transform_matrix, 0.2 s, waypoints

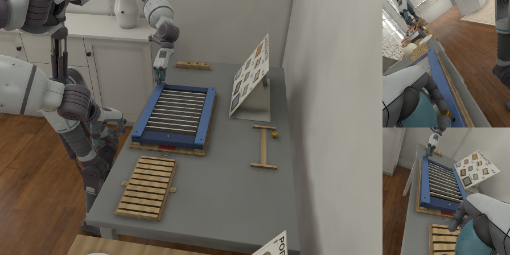R 337 -452 992, 0 0 -100, 47 88 0, 29, tips 24 24 134, 24 93 136, 9 55 93. L 354 194 870, 2 -4 -100, 1 100 -4, 0, tips 24 -43 132, 27 -70 135, 9 -56 78. Base. Camera 757 -1329 1736, -13 80 -59, 99 16 0
right matrix: -0.881 0.473 -0.003 0.337 0.473 0.881 -0.001 -0.452 0.002 -0.003 -1.000 0.992; gripper: 0.029; thumb: 0.024 0.024 0.134; index: 0.024 0.093 0.136; middle: 0.009 0.055 0.093
left matrix: -1.000 0.014 0.019 0.354 0.014 0.999 -0.041 0.194 -0.020 -0.041 -0.999 0.870; gripper: 0.000; thumb: 0.024 -0.043 0.132; index: 0.027 -0.070 0.135; middle: 0.009 -0.056 0.078
base: 0.000 0.000 0.000

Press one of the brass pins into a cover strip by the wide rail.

right matrix: -0.881 0.473 -0.003 0.337 0.473 0.881 -0.001 -0.452 0.002 -0.003 -1.000 0.991; gripper: 0.030; index: 0.025 0.094 0.135; middle: 0.009 0.054 0.092
left matrix: -1.000 0.014 0.019 0.354 0.013 0.999 -0.042 0.193 -0.019 -0.042 -0.999 0.870; thumb: 0.025 -0.046 0.131; index: 0.027 -0.066 0.133
